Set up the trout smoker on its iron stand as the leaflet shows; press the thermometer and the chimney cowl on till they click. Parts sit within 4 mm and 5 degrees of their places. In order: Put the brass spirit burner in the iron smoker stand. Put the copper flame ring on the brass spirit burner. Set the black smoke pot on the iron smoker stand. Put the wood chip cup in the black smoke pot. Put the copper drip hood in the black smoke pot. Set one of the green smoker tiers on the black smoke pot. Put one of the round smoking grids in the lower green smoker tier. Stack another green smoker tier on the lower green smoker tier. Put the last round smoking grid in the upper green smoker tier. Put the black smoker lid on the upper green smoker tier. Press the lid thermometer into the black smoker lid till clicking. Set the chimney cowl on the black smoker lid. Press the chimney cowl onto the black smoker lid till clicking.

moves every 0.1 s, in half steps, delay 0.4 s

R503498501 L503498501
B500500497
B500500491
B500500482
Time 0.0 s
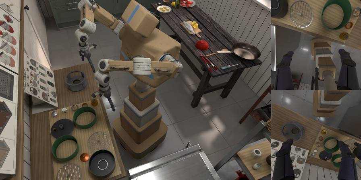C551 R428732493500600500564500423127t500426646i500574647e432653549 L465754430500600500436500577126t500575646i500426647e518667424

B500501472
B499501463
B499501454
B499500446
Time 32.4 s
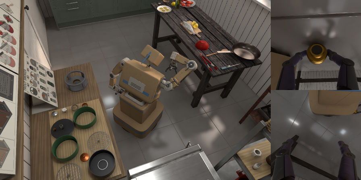C551 R613885629500600500420500560127t500426646i500574647e644814585 L477999672557579522464500593048t500536646i500472646e446923658

L498440511507514507500e462446583
L501416519511524512500
L505406525511530517500
L517408532513534515500
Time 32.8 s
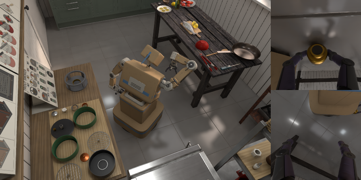C551 R613885629500600500420500560127t500426646i500574647e644814585 L478999672557579522465500594047t500536646i500472646e445923658

L528420534513534515500
L536430539513534515500
L537436540513534515500
L538438539513534515500
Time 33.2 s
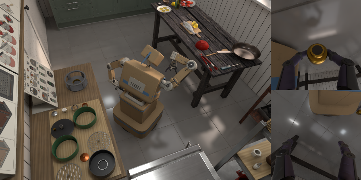C551 R613885629500600500420500560127t500426646i500574647e644814585 L478999676552583518482489598047t500536646i500472646e436907678

L538436539514534517500
L537440538513534515500
L540438541513534515500
L538440539514532517500
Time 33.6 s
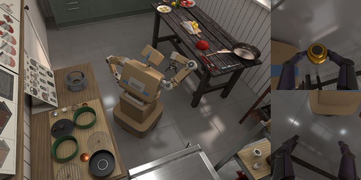C551 R613885629500600500420500560127t500426646i500574647e644814585 L485999685545588515509479597047t500536646i500472646e433892689

L538438539514534517500
L538438539514534517500
L537438540514532517500
L536440539514532517500
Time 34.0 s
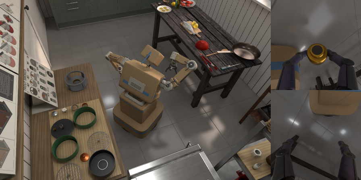C551 R613885629500600500420500560127t500426646i500574647e644814585 L493989693538592513535473590047t500536646i500472646e432881693

L538440539512532518500
L538440539512532518500
L538442539514532517500e558496540
L538442539515532519500
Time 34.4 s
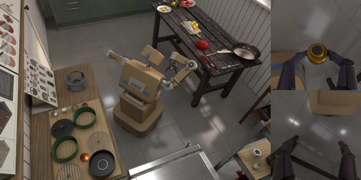C551 R613885629500600500420500560127t500426646i500574647e644814585 L500977701529594515559470575047t500536646i500472646e434876696

L537442538513532520500
L540440538513532520500
L539440536514530517500e574476535
L539440536514532517500e574458532
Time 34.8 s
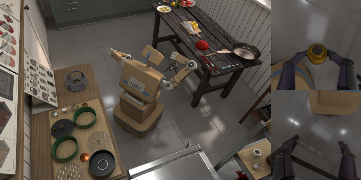C551 R613885629500600500420500560127t500426646i500574647e644814585 L507965710521596519579472555047t500536646i500472646e442875703

L539438536515532519500e572450529
L539440536513532520500e569444524
L538440535512532518500e563440515
L537438538514532517500e559436509
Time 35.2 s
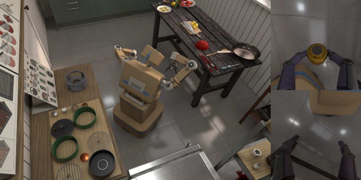C551 R613885629500600500420500560127t500426646i500574647e644814585 L515952719514596524592479532047t500536646i500472646e455871711

L536440536514532517500e557438503
L529452529512526514500e547446498
L523462520509520510500e538456496
L511478509506510506500e521476498
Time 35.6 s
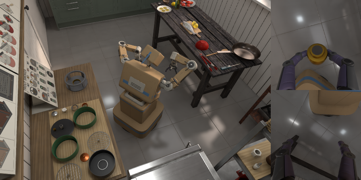C551 R613885629500600500420500560127t500426646i500574647e644814585 L523940727508595531599490506047t500536646i500472646e468859716

hold
hold
hold
hold
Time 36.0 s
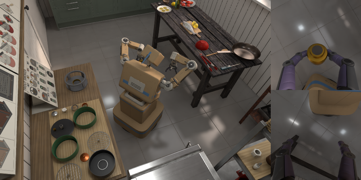C551 R613885629500600500420500560127t500426646i500574647e644814585 L528932733505593537599500488047t500536646i500472646e477847716

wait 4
R499496498 L501494497
R499490498e499496503 L501488497e500502500
R499484498502500499500e498488501 L499480498e499498498
R499478498e497480499 L499474498e499492498
R501472497e494474499 L501470497e501486497
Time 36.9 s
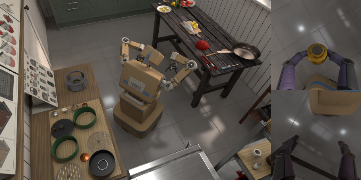C551 R613885629500600500420500560127t500426646i500574647e644814585 L528931733505593537599500488047t500536646i500472646e478846715

R501466497e494468499 L502464499e499478496
R499458498e492462498 L500456500e498472494
R499452498e492460498 L499452498502500499500e497468492
R499448498e491456497 L501446497e497464492
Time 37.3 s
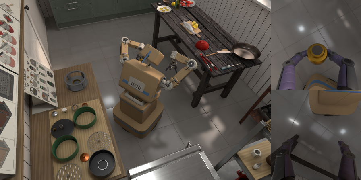C551 R613882629500600500420500560127t500426646i500574647e644811584 L528927733505593538599500488047t500536646i500472646e477845715

R498446497e488454496 L501442497e499460491
R499450498e491456497 L499448498e500462493
R501456497e492460498 L499454498e500464493
R501456497502500499500e493460497 L499456498e500464493
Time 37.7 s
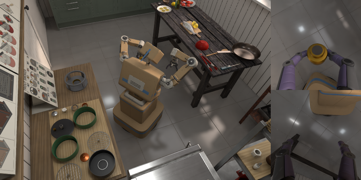C551 R613873629500600500420500560127t500426646i500574647e642803583 L528918734505592538599499488047t500536646i500472646e476839714

R499456498e492460498 L501454497e500464493
R499456498e492460498 L501452497e502464492
R501460497e493462500 L501458497e503466493
R501456497e493460500 L499456498e501464494
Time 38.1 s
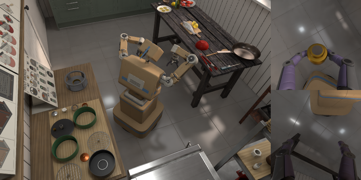C551 R613862629500600500420500560127t500426646i500574647e640793582 L528908734505592538599499488047t500536646i500472646e476830712

R499458498e493460500 L499456498e500462493
R499458498e493460500 L501456497e503462493
R499456498e493460500 L501454497e503462493
R501456497e493460500 L499454498e501462494
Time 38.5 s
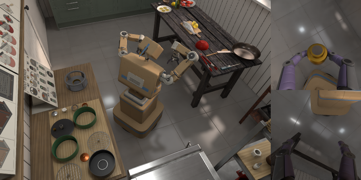C551 R613854629500600501420500560127t500426646i500574647e638784581 L528899733505592538599499488047t500536646i500472646e475822711

R499458496e493462500 L499456498e501462494
R498458497e494462502 L501456497e503464493
R499458498e494462502 L501456497e503464493
R501458497e494462502 L499458498e503464493
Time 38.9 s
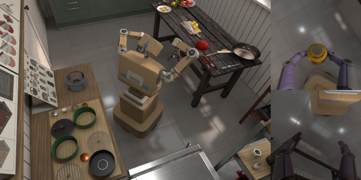C551 R613845629500600501420500560127t500426646i500574647e636775580 L528890734505592538599499488047t500536646i500472646e475814709

R501460497e494462502 L499458498e501464494
R499456498e491458501 L499452498e503460493
R499454498500500500500e491458501 L499452496e503460493
R501456497e494462502 L501456497e504464495
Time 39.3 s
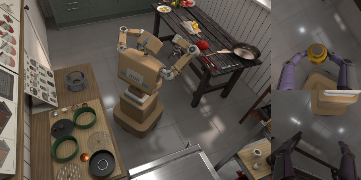C551 R613836629500600501420500560127t500426646i500574647e635766579 L528882733505592538599499488047t500536646i500472646e475805708

R501460497e494462502 L499458498e504464495
R499460498e494462502 L499456498e504462495
R499460498e495464503 L501458497e504464495
R501460497e497464502 L501458497e504466495
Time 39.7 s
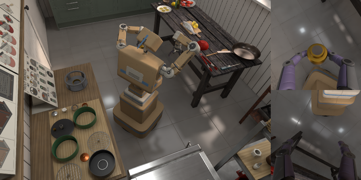C551 R613827629500600501420500560127t500426646i500574647e633757579 L528873733505592538599499488047t500536646i500472646e475797706

R501458497e494460502 L501456497e504464495
R501454497e493458500 L499452498e504460495
R498458497e495462503 L498458497e504464495
R499456498e495460503 L498454497e504462495
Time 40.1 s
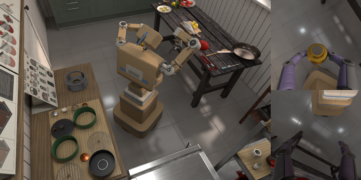C551 R613819629500600501420500560127t500426646i500574647e632748578 L528865734505592538599499488047t500536646i500472646e475789705

R501456497e495460503 L501454497e504460495
R501456497e494460502 L501454497e504460495
R501458497e495462503 L499458498e505464497
R498460497e495462503 L498458497498500501500e505466497
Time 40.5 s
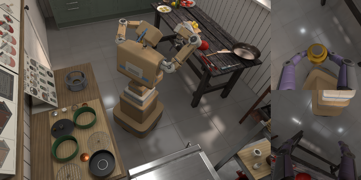C551 R613810629500600501420500560127t500426646i500574647e631740578 L528856733505592538599499488047t500536646i500472646e475781704

R498458497e495460503 L501456497e505464497
R501456497e495458503 L501454497e505462497
R501456497e495458503 L501454497e502460496
R501456497498500501500e495458503 L499454496e502460496
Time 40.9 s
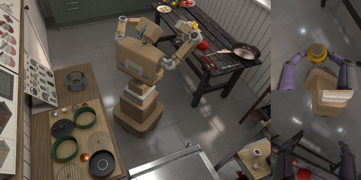C551 R613801629500600501420500560127t500426646i500574647e630731578 L528847734505592538599500488047t500536646i500472646e474772703

R499462496e498462504 L499460496e503466498
R499468498e501466504 L499466498e505470497
R501476497e501476504 L499474498e503478498
R501480497e499484503 L501480497
